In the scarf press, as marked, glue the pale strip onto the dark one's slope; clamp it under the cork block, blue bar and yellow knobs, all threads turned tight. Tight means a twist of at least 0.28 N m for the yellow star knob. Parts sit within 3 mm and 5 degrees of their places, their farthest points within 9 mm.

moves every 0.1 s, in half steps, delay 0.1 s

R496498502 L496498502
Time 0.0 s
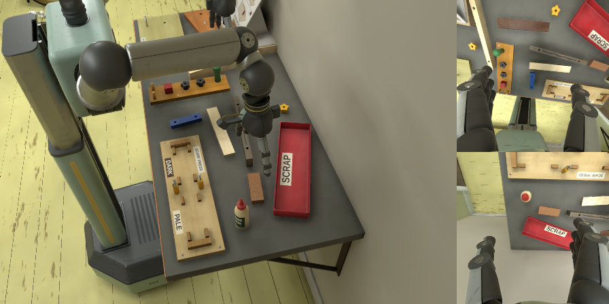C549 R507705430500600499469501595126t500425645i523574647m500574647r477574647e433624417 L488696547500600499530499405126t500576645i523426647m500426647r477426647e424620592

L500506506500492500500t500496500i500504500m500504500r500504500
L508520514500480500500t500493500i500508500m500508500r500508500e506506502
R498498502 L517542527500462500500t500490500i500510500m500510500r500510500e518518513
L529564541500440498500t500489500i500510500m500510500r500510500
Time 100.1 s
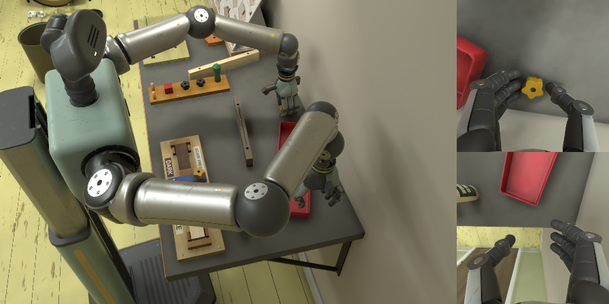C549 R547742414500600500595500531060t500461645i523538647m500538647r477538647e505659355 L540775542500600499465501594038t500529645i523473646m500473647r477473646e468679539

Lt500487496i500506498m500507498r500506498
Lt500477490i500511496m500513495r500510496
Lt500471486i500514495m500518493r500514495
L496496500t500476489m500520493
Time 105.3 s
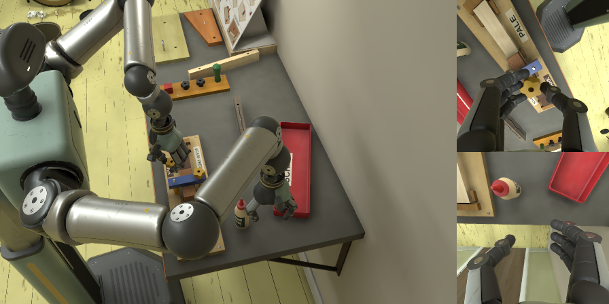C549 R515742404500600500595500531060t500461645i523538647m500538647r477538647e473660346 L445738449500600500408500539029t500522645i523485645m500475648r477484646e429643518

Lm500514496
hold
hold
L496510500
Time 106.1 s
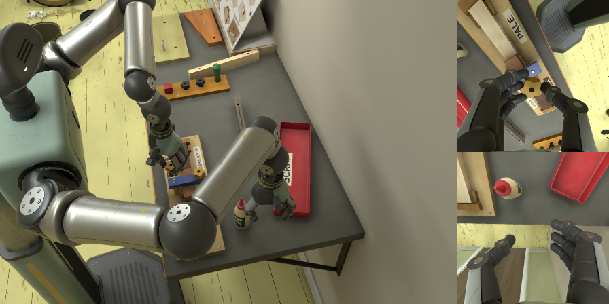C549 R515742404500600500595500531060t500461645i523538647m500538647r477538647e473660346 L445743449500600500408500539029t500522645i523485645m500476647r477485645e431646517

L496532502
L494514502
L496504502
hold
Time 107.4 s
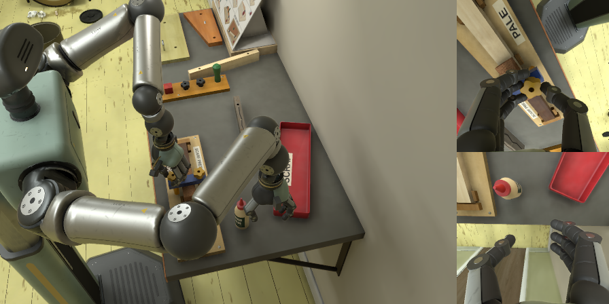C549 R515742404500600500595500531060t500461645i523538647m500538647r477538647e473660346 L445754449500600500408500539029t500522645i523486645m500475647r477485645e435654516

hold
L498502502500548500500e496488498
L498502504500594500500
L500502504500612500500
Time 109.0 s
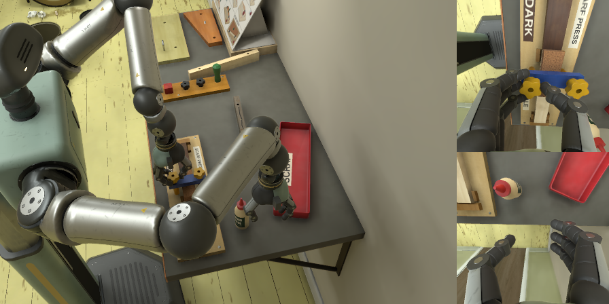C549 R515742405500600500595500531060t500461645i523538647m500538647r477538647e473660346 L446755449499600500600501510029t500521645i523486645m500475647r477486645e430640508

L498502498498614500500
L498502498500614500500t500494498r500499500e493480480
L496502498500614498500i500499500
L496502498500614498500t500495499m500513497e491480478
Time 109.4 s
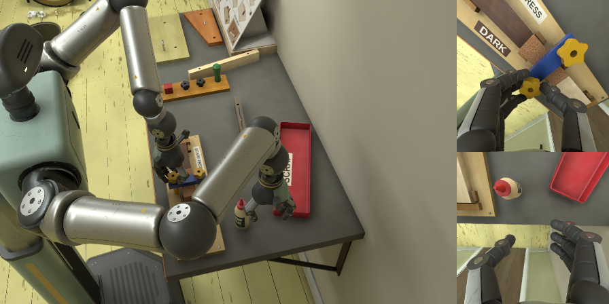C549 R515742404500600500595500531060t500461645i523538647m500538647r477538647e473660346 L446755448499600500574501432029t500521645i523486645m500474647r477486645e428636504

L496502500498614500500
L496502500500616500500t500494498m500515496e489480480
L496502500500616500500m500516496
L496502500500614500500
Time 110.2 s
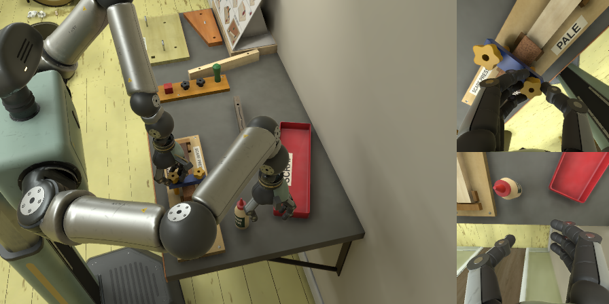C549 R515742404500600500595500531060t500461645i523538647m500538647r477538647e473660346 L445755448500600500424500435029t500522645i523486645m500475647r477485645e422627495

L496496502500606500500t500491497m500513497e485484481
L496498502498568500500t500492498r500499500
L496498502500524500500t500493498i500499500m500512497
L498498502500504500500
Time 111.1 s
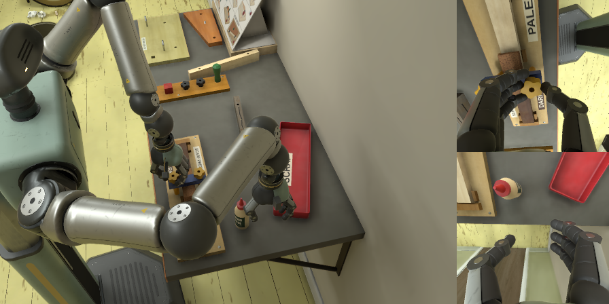C549 R515742404500600500595500531060t500461645i523538647m500538647r477538647e473660346 L445755449500600500400500501029t500523645i523485645m500475647r477485645e419624492

L498498502500498502500t500501500i500499500m500499500r500499500
L500498502500496500500m500499500r500498500
L500500502500492500500t500501500i500498500m500499500
L500500502500480500500t500503500i500496500m500497500r500496500
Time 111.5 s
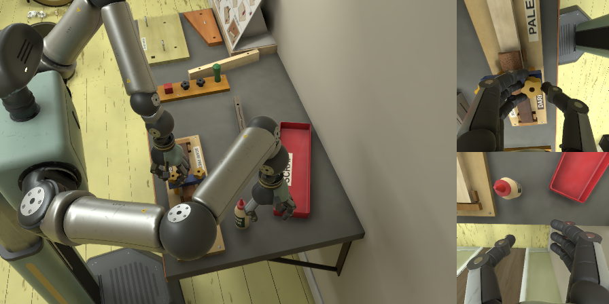C549 R515742404500600500595500531060t500461645i523538647m500538647r477538647e473660346 L445755449500600500400500498033t500525646i523484645m500474648r477484645e420624492

L500498502498442500500t500506500i500490501m500494500r500492501
L500498500498406498500t500510499i500487501m500492499r500488501e513514519
L498500500500390500500t500510499i500488501m500495499r500489501
L496500500500384500500t500505499m500498499
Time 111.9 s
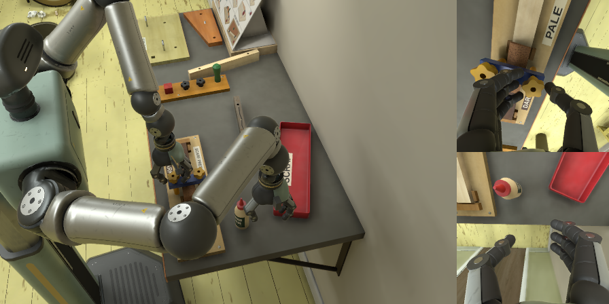C549 R515742405500600500595500531060t500461645i523538647m500538647r477538647e473660346 L445755449500600500413500450045t500531645i523474646m500468647r477475646e421626495

L496500500500384500500t500501500m500501500r500495501e513520519
L498498500500384500500m500502500
L500498502500384500500
L498498502500384500500
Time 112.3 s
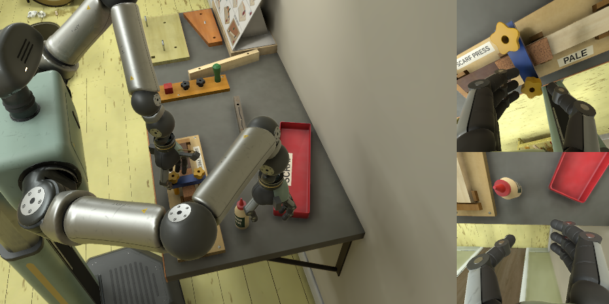C549 R515742404500600500595500531060t500461645i523538647m500538647r477538647e473660346 L445755449500600500482500402048t500534645i523469646m500468647r477469647e424629500

L498500502500384500500e511518514
L498500500500384500500
L498498500502386500500
L498498502500384500500
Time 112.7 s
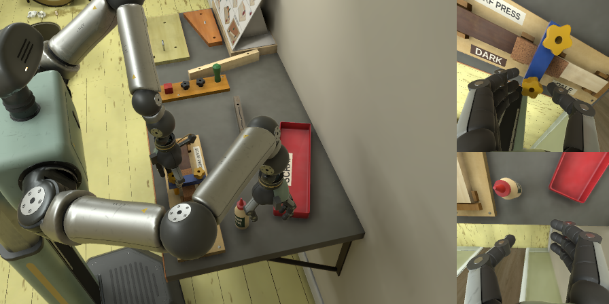C549 R515742404500600500595500531060t500461645i523538647m500538647r477538647e473660346 L446755449500600500563500422047t500534645i523469646m500468647r477469647e426634504

L498498502500384498500e511520516
L496500502500384500500
L496500502500384500500e510520512
L498498502500384500500
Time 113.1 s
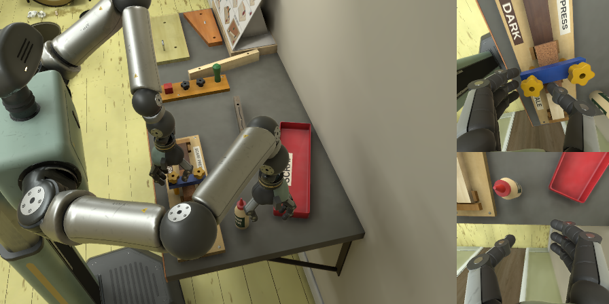C549 R515742404500600500595500531060t500461645i523538647m500538647r477538647e473659346 L445755449500600500600500497047t500534645i523469646m500468647r477469647e429638507

L498498502500384500500
L498500502500384500500e510522512
L496500502500384500500
L496498502500384500500
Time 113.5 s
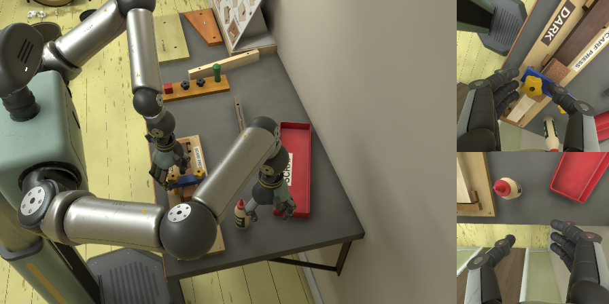C549 R515742404500600500595500531060t500461645i523538647m500538647r477538647e473660346 L446755449500600500567500574047t500534645i523469646m500468647r477469647e431643511

L496498502500384500500e510522512
L498498502500384498500
L496500500500384498500
L496500500500392500500e506520508
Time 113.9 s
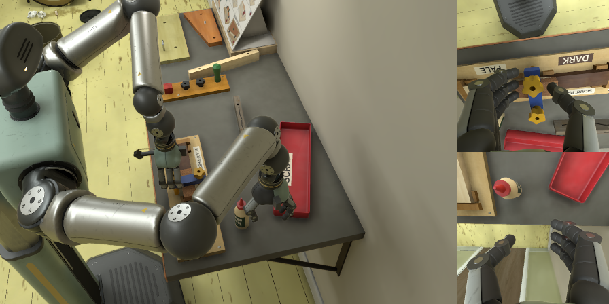C549 R515742404500600500595500531060t500461645i523538647m500538647r477538647e473659346 L445755449500600500488500599047t500534645i523469646m500468647r477469647e433647513

L496498502500430500500
hold
hold
L498500500
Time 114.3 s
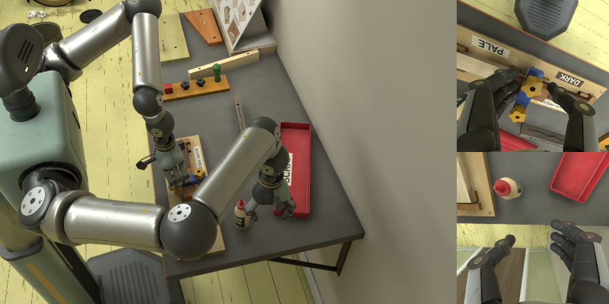C549 R515742404500600500595500531060t500461645i523538647m500538647r477538647e473660346 L445755449500600500449500586047t500534645i523469646m500468647r477469647e433650514

L500498500
L506494496
L514492491498500500500
L523492487
L527494487
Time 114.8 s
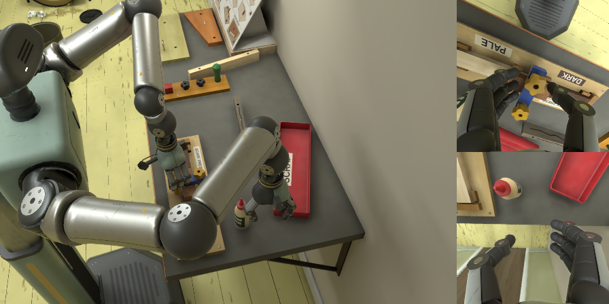C549 R515742404500600500595500531060t500461645i523538647m500538647r477538647e473660346 L447754448500600500449500586047t500534645i523469646m500468647r477469647e434650514

L531496483
L529498477t500495499
L519498467t500492499
L506498458t500490499
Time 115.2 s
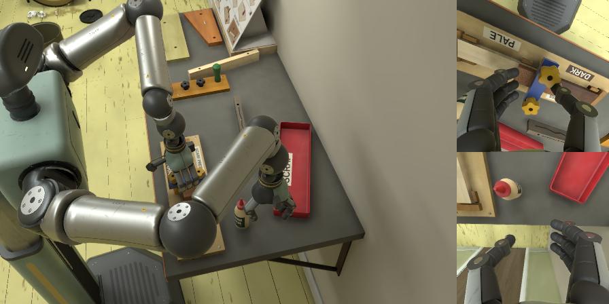C549 R515742405500600500595500531060t500461645i523538647m500538647r477538647e473660346 L453754446500600500449500586054t500540646i523469646m500468647r477469647e435650510

L488498456t500488498
L469498463t500491498
L459500476
L458500492e500498494
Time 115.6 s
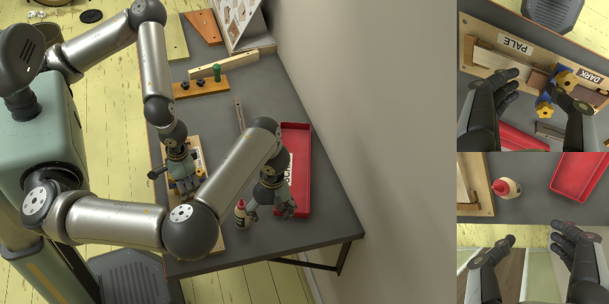C549 R515742404500600500595500531060t500461645i523538647m500538647r477538647e472660346 L453753437500600500450500586043t500529644i523469646m500468647r477469647e437651504

L464500511t500504501
L471500523t500505501
L479500531t500507502
L488502542t500510502
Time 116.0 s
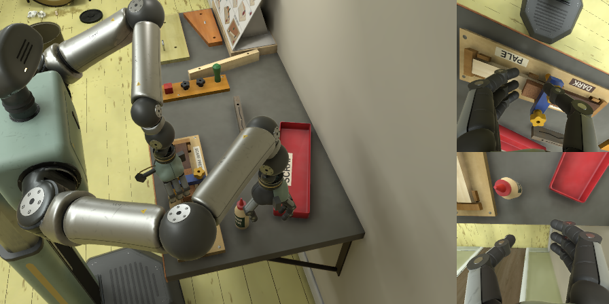C549 R515742404500600500595500531060t500461645i523538647m500538647r477538647e473660346 L446753437500600499449501586039t500526643i523469646m500468647r477469647e436650505

L504502546t500512503
L522500547t500514503
L543502540t500514502
L549504516
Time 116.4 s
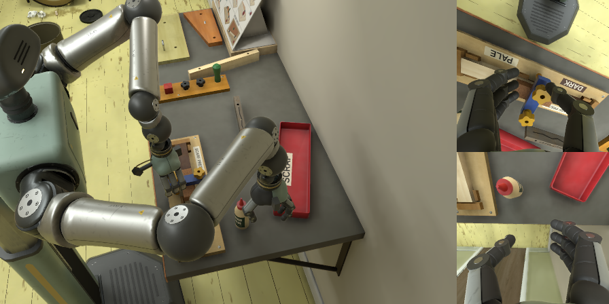C549 R514741404500600500595500531060t500461645i523538647m500538647r477538647e473660346 L444753444499600500448500586049t500535645i523469646m500468647r477469647e435650511

L540502494
L525498479t500497500
L511496468t500494499e509500468
L501496464t500492499e509498464
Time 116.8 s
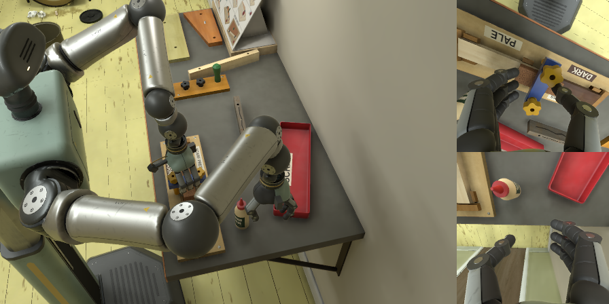C549 R515742405500600500595500531060t500461645i523538647m500538647r477538647e473660346 L454754445499600500449500586056t500542646i523469646m500468647r477469647e436651510

L487498460t500489499
L470498459t500488499
L453498468t500491499
L452498490
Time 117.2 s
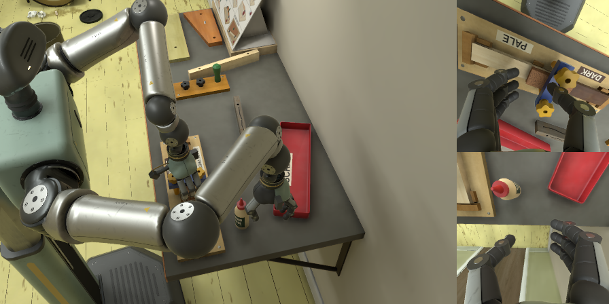C549 R516742405500600500595500531060t500461645i523538647m500538647r477538647e473659346 L454754438500600499451501587045t500531645i523469646m500468647r477469647e437651504

L458500510t500501500
L469500525t500503500
L483502533t500505501
L493502540t500508502
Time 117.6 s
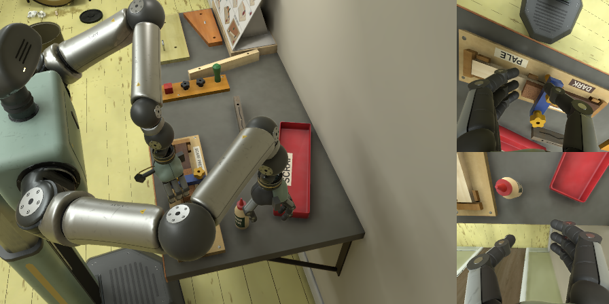C549 R514742404500600500595500531060t500461645i523538647m500538647r477538647e472659346 L445754437500600499450501586040t500526644i523469646m500468647r477469647e437651505

L506500544t500511502
L522500547t500514502
L543502542t500514502e491494516
L553502522t500507501
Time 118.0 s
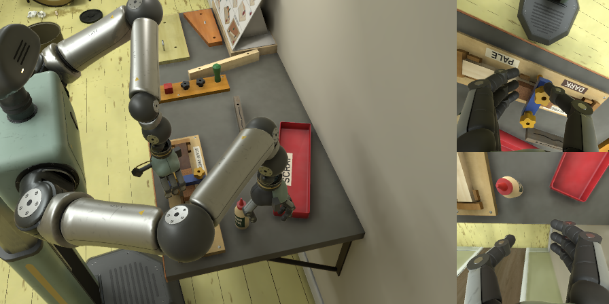C549 R514741404500600500595500531060t500461645i523538647m500538647r477538647e473659346 L444754443499600500449500586047t500533645i523469646m500468647r477469647e435651511

L542502496
L529498477t500498500
L513496468t500494500
L499496464t500492499
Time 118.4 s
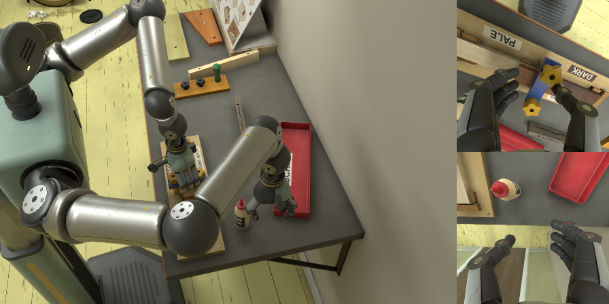C549 R516742405500600500595501531060t500461645i523538647m500538647r477538647e473660346 L454755445499600499449500586055t500541646i523469646m500468647r477469647e436651510

L485498461t500490499
L469498461t500490499
L455498472t500495499
L456498492
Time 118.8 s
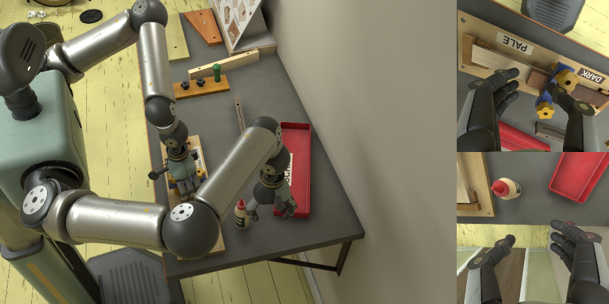C549 R515742405500600500595500531060t500461645i523538647m500538647r477538647e473660346 L454754438500600499450500587044t500531645i523469646m500468647r477469647e437651504

L460500511t500502500
L467500521t500503501
L471500519t500505501
L474500513t500507501
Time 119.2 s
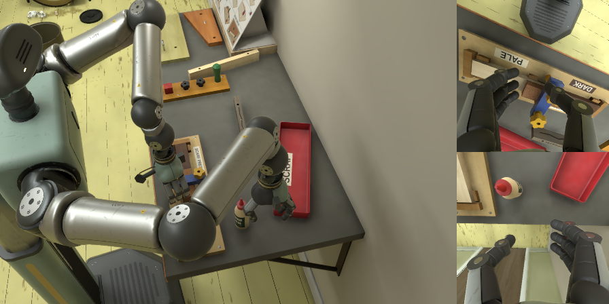C549 R515742404500600500595500531060t500461645i523538647m500538647r477538647e472660346 L445754437500600499449501586041t500527644i523469646m500468647r477469647e437652505

L477502523t500508501e493494518
L483502539t500504501
L504506548t500501500
L524510547
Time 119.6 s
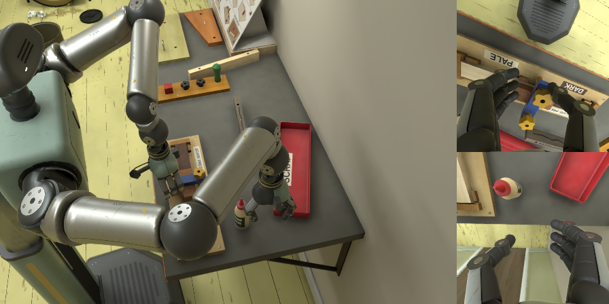C549 R515742404500600500595500531060t500461645i523538647m500538647r477538647e473660346 L441755442500600500449500586048t500534645i523469646m500468647r477469647e435651509

L521506531
hold
L498498500
hold
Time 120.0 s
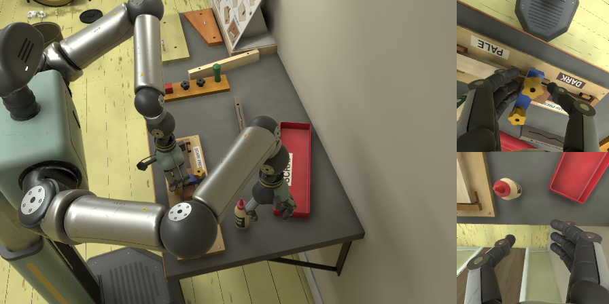C549 R515742405500600500595500531060t500461645i523538647m500538647r477538647e473660346 L445756449499600499449500586047t500534645i523469646m500468647r477469647e434652515

L498498500
L506492496
L516486493502500498500
L524488491
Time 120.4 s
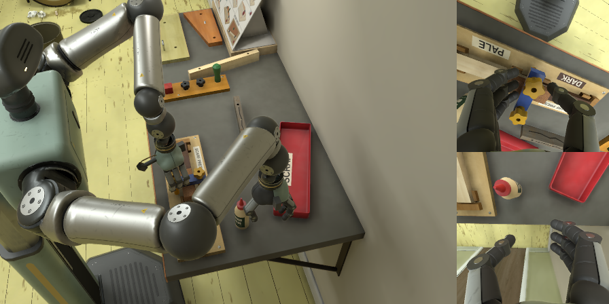C549 R515742404500600500595500531060t500461645i523538647m500538647r477538647e473660346 L446756448500600499449500586047t500533645i523469646m500468647r477469647e434652514

L527494487
L529496483t500497500
L529498477
L519498467t500491499
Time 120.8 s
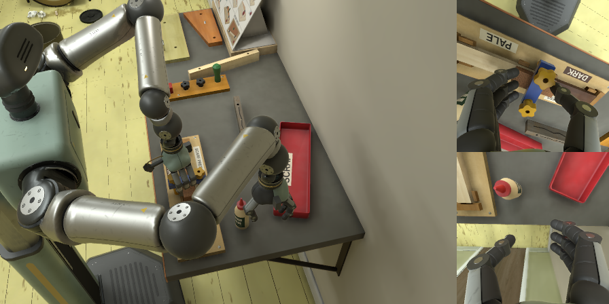C549 R515742405500600500595500531060t500461645i523538647m500538647r477538647e473660346 L452754446500600501449499586054t500540645i523469646m500468647r477469647e435651511

L506498458t500490499
L488500458t500489499
L471500461t500491499e505500470
L475498469
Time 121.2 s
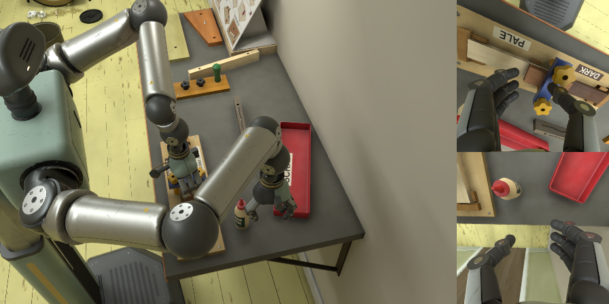C549 R515742405500600500595500531060t500461645i523538647m500538647r477538647e473660346 L455754440501600500450500587045t500532645i523469646m500468647r477469647e437652505

L485498475t500499500
L479502481t500504500
L462504489
L450502508t500505501
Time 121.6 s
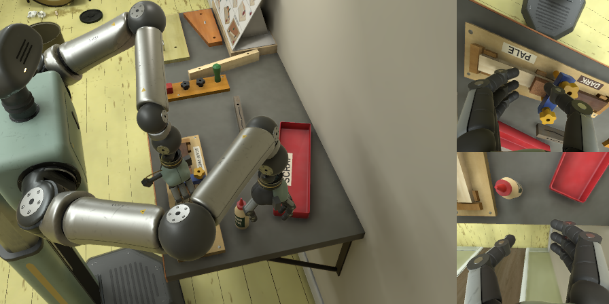C549 R515742404500600500595500531060t500461645i523538647m500538647r477538647e472660346 L450754433500600501449500586042t500528644i523469646m500468647r477469647e438652499

L447498530
L462498551t500502500
L482500561t500501500
L510504558e486498554
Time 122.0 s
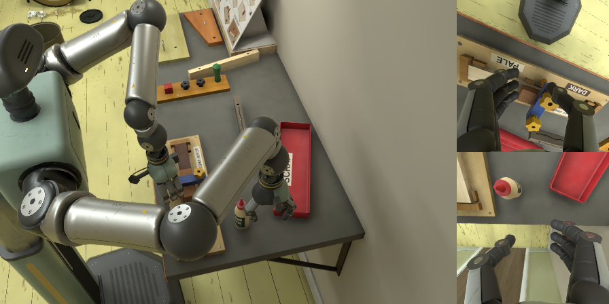C549 R515742404500600500595500531060t500461645i523538647m500538647r477538647e473660346 L441755439501600501449500586047t500533645i523469646m500468647r477469647e437652505

L528508549e488500542
L521506529
L506502510
L498498502
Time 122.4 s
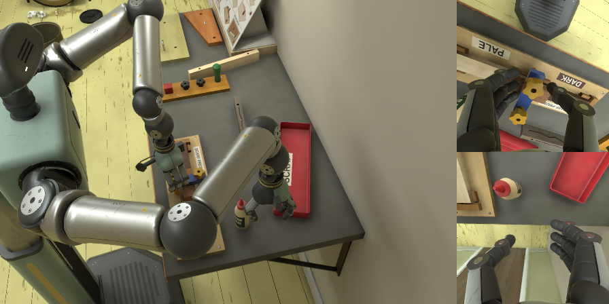C549 R515742405500600500595500531060t500461645i523538647m500538647r477538647e473660346 L445756449500600500449500586047t500533645i523469646m500468647r477469647e434652514

hold
hold
hold
Lt500496500i500503500m500504500r500504500
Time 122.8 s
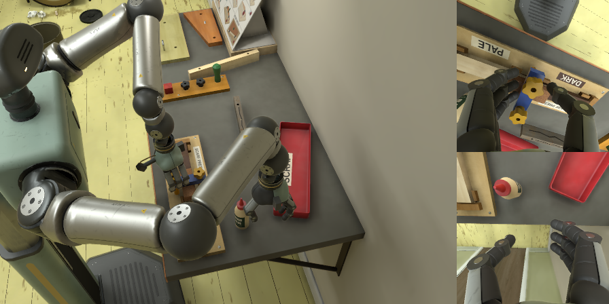C549 R515742404500600500595500531060t500461645i523538647m500538647r477538647e473660346 L445756449500600500449500586047t500533645i523469646m500468647r477469647e434652514

L498498502498502500500t500493500i500507500m500507500r500508500
L496498504t500490500i500510500m500510500r500511500
L496500504500504500500t500488500i500511500m500511500r500512500
L496500504500508500500t500488500i500511500m500512500r500511500
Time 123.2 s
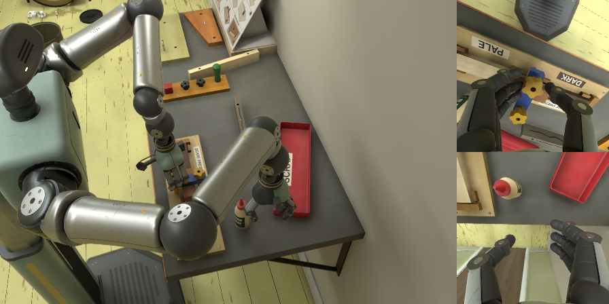C549 R515742404500600500595500531060t500461645i523538647m500538647r477538647e473660346 L445756449500600500450500587036t500528645i523475646m500474647r477475647e434652515

L498500504500520500500t500494497i500501499m500504498r500502498
L498500504500554500500t500483492i500505497m500510495r500505496
L500500502500588500500t500474486i500509495m500517493r500509495e494482492
L500498502500606500500t500474487m500519493r500510496
